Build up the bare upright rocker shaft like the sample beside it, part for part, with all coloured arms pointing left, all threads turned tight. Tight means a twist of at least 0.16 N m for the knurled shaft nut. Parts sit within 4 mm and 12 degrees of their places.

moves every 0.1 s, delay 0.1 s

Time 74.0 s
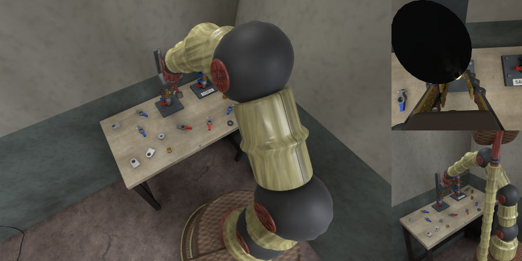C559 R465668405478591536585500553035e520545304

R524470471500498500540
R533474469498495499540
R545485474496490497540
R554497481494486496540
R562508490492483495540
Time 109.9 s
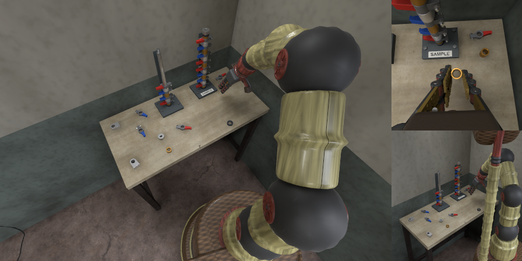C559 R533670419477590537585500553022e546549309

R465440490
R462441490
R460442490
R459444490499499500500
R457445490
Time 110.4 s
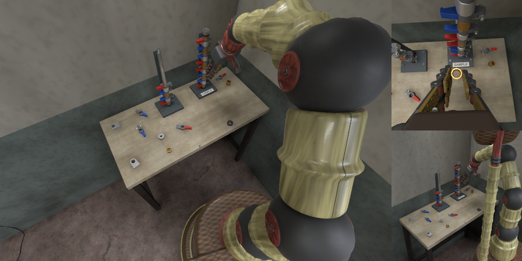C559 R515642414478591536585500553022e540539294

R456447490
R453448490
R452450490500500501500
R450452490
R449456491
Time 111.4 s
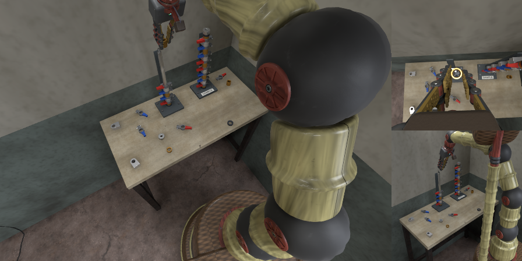C559 R469600405479591536585499552022e530533287

R492502498501499501500
R499503499
hold
hold
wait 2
R502498499
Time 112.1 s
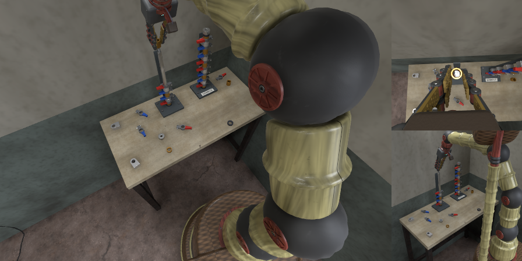C559 R465601405478590536585500553022e529533287

R503498499
hold
hold
hold
R501503499
R501508499
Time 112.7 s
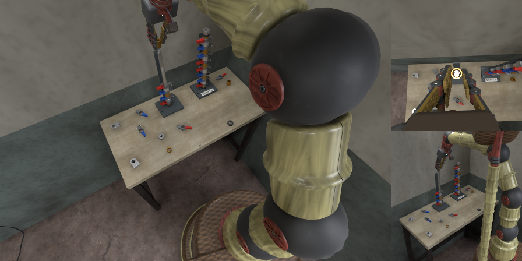C559 R465601405478590536585500553022e529533287

R501511499
R502510499
R502509499
R502509499
R501505499
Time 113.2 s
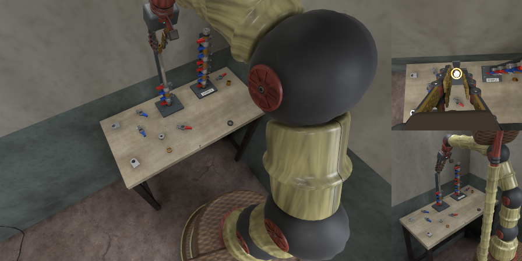C559 R465607405477590536585500553022e529534288

hold
hold
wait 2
R502510499500501501500
R502523498
R502539498
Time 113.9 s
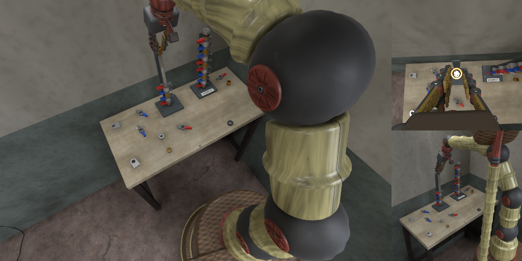C559 R465609405477590536585500553022e529534288

R502546499
R502552499
R502552499
R502549499
R501543499
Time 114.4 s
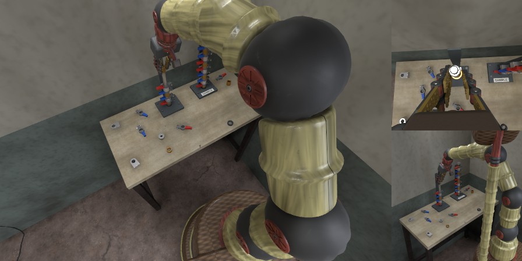C559 R465633405477590536585500553022e527537292

R501532500
R501520500501500500512
R501508500
R501502500500500500500
R501499500
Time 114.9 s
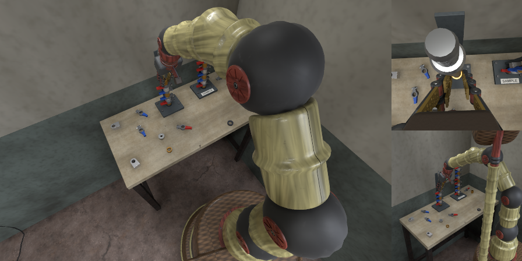C559 R465648405477590537585500553022e525541296

hold
hold
hold
hold
hold
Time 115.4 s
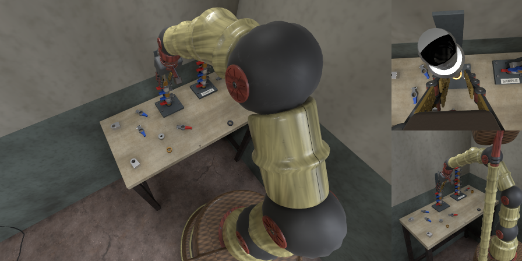C559 R465649405477590536585500553035e524541296

hold
R507489490
R512480481500498500540
R517476474499491499540
R518483473498481498540
R516494476497470497540
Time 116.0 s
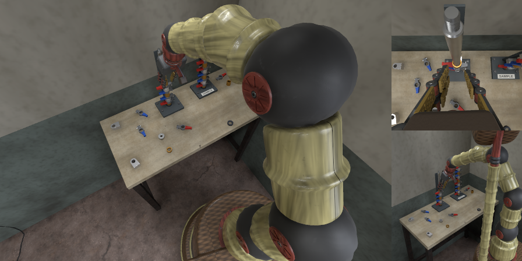C559 R469642398475591534581500559037e528538290

R514503479496462496540
R512511482496457495540
R511515483497455495535
R510519484498454495500
R510520485499455494500
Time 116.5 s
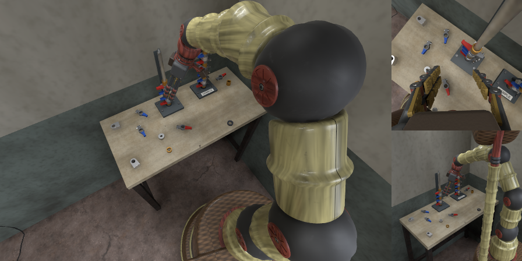C559 R476646388468594509525499597074e531538291

R509522486500455494500
R509522486501455494500
R508523487502455494500
R508523487503455494500
R508524488504455495500
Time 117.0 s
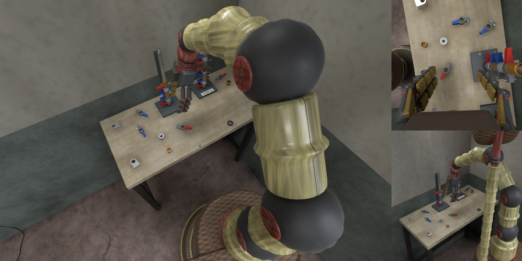C559 R480658381480597488449500586091e528543301

R508524488505455496500
R509525488505456497500
R508524489506457497500
R508525490505463498500
R508526490504471499500
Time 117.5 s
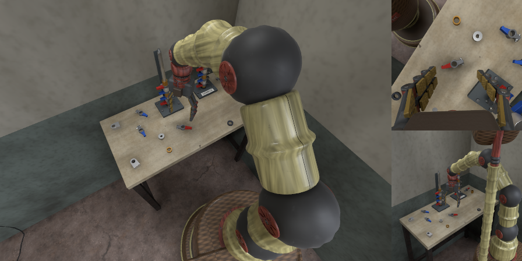C559 R484671376497599487403500526091e523546304

R507524493503483500500
R504520497502493500500
R502511499
hold
hold
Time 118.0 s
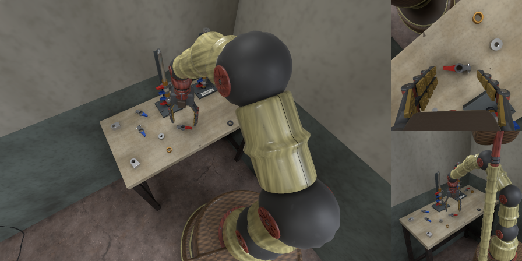C559 R486681374500600490400500505091e522549305

R501498499
hold
R501502500
R501508500
R502514499
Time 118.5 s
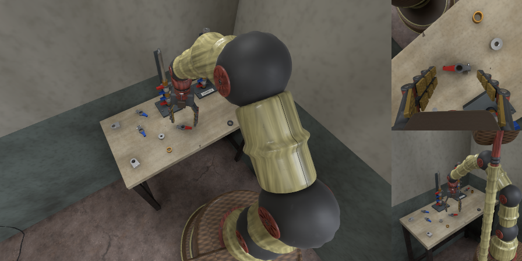C559 R486682374500600490400500505091e522549306

R501518499
R501516500
R501512499
R501506499500500500474
R501502499
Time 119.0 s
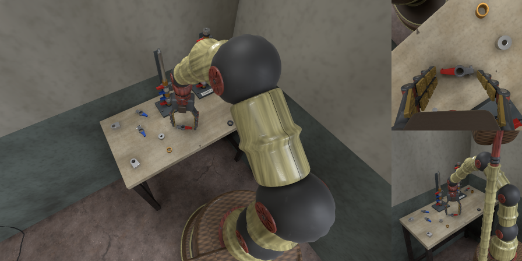C559 R486690374500599490400500505091e520552309

R501500500
hold
hold
hold
hold
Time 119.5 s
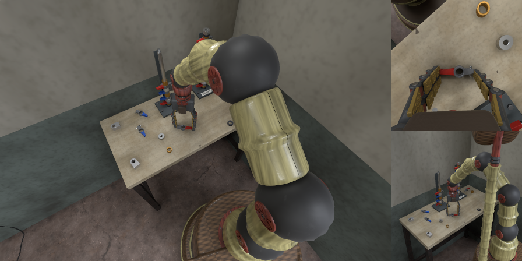C559 R486690374500599490400500505074e520553310

R501485499
R501471500500502501500
R500453505501510501500
R500446508500519500500
R498443511500529500500
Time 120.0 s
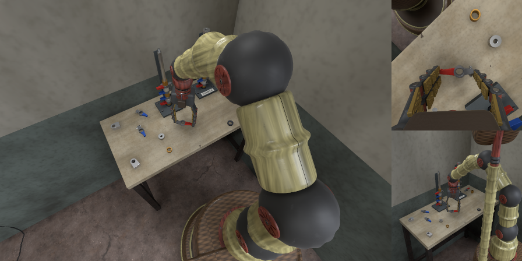C559 R486678375498600491401499514074e522549306

R498447511499535500500
R497450510499539500500
R497450511500540500500
R496451511500540500500
R496452511500540500500
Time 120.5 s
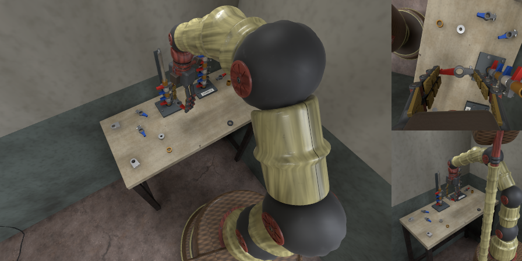C559 R484653380493600494429500570074e526542298

R495452512499540500500
R494452513499541500500
R492453514499541500500
R491455514500541500500
R490455515500540500500
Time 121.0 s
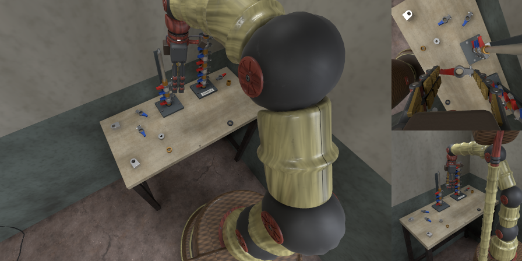C559 R480630387491600499491500600074e528538295

R489456515500540500500
R487458516500541500500
R485461517500541501500
R483463518500540501500
R482467519500536501500
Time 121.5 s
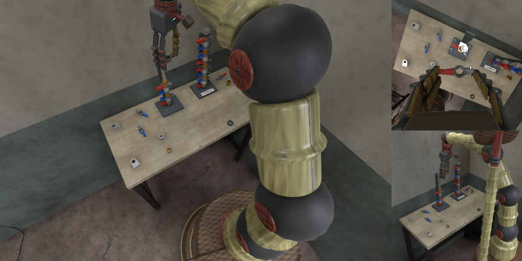C559 R473610396492600506558500581074e525537297

R481476519500528500500
R482486517500520500500
R487497511501511501500
R494504505501505501500
R500504500
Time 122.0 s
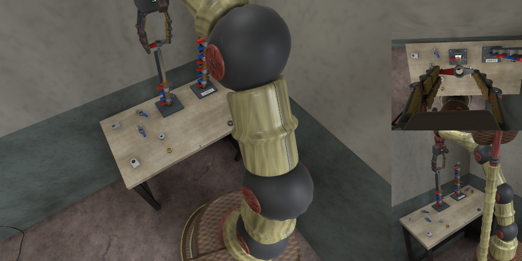C559 R464602403495600508584500554074e519541306

hold
hold
hold
R501503499
R501507499500499500500
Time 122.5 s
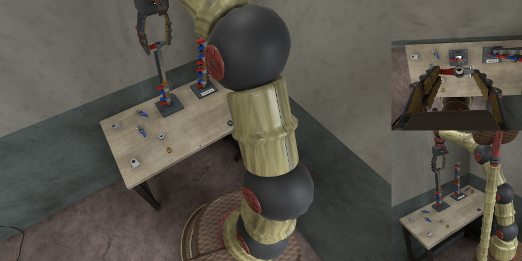C559 R464603403494599508585500553074e518541306

R501511499
R501510499
R501510499
R502508499
hold
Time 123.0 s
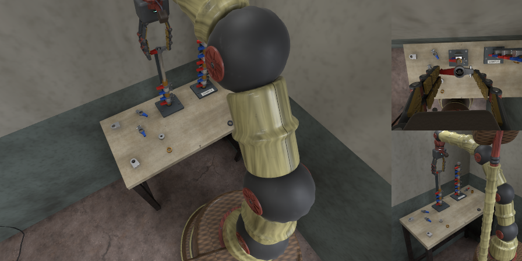C559 R464609403495600508584500554074e518542306

R502500499
hold
R501498499
hold
R501503499501500501500
R502511498503500502500
R502520498505500503500
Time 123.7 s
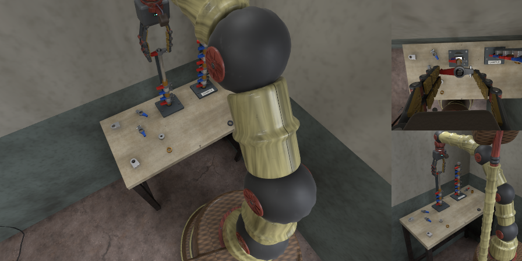C559 R464612403494599509584500554074e518542306

R503526498508500505500
R503530498510500506500
R503532498512500507500
R503532498511501506500
R502531498510501506500
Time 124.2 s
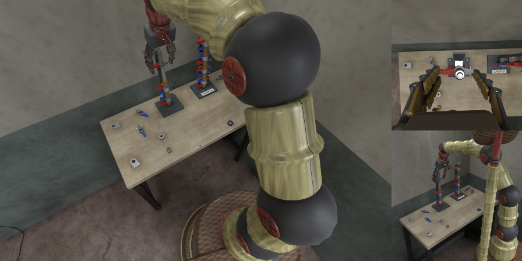C559 R464627403484596524584500554074e523539297

R502531499507501504500
R502532499504500502500
R502529500
R502522500
R501512500500500500512
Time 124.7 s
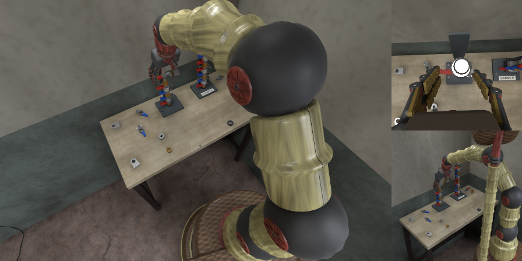C559 R464643403479592532584500554074e525540295

R501505500
hold
hold
hold
hold
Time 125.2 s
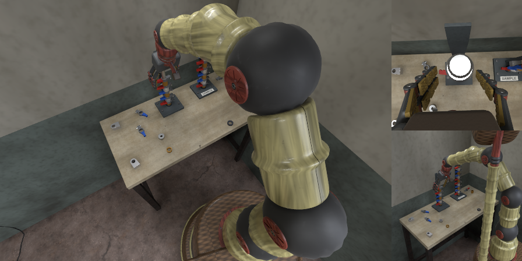C559 R464645403479592532584500554086e524541296

hold
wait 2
R506491492
R509484485
R506481481500501500500
R497488482500504500460
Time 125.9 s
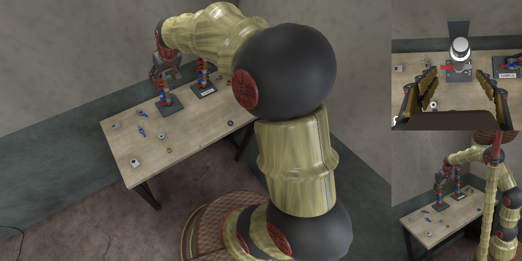C559 R466642399479592532584500554086e526539292

R480498481500511500500
R465504478500518500500
R456509476500525500500
R455511478500529500500
R454514479500532501500
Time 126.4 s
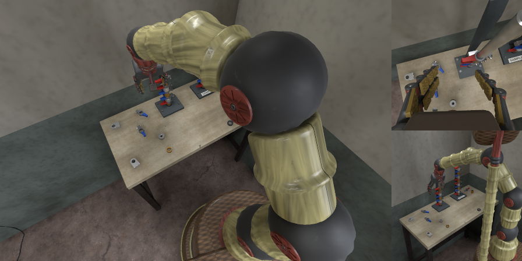C559 R452643389490592537596499529080e522539288

R451517479500535501500
R448520479501537501500
R447521480501538500500
R448523482501538500500
R450526483501538500500
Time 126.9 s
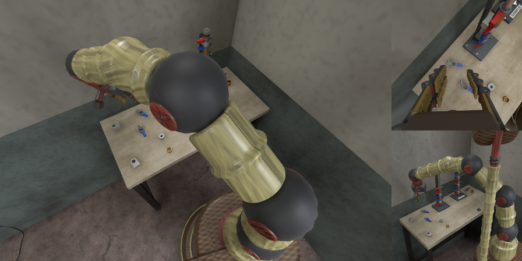C559 R427652379514592538595499467046e499549294

R452529484501537500500
R454531485501537500500
R459534487501533500500
R467537489501526500500
R479535492501516500500
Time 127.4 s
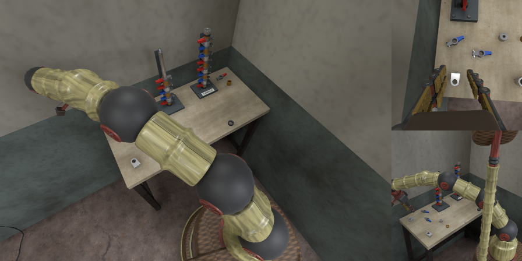C559 R404668372535590524558499419046e470574303

R491527496
R499516498
hold
R502500500500500501500
hold
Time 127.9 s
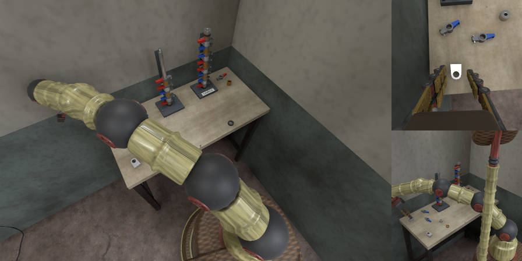C559 R400679370537590522550500413046e462586306

hold
R502504501500501501500
R503511502
R504518502
R502518500
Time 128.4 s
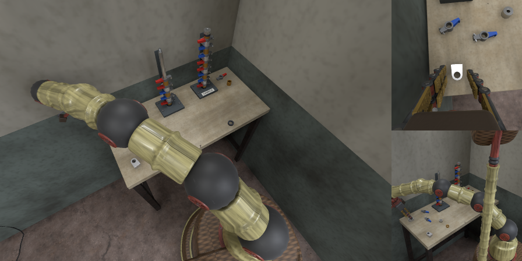C559 R400682371537591521549500413046e462587307

R502514499
R501508499500500500471
R501503499
R501500499
hold
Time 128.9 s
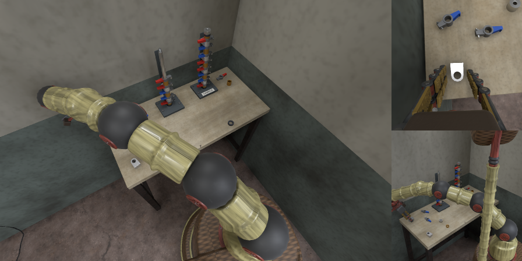C559 R400688371537590521549500413046e461590307

R502499499
hold
hold
hold
hold
